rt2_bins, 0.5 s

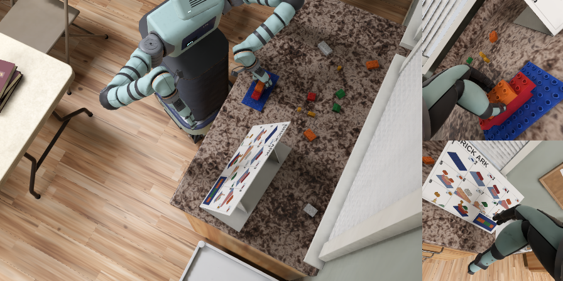R 475 -315 292, 0 0 -100, 100 0 0, 81, tips 13 -10 103, 18 89 104, 3 90 105. L 477 66 62, 0 1 -100, -93 -38 -1, 25, tips 12 -19 104, 16 -57 105, 4 -57 104. Base. Camera 1076 -580 1870, -28 17 -95, 62 78 -5

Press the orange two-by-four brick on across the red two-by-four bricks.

0 128 128 128 128 128 128 0 128 128 128 128 128 128 128 128 128 128 128 122 128 128 128 223 128 128 129 128 128 128 128 128 128 128 128 128
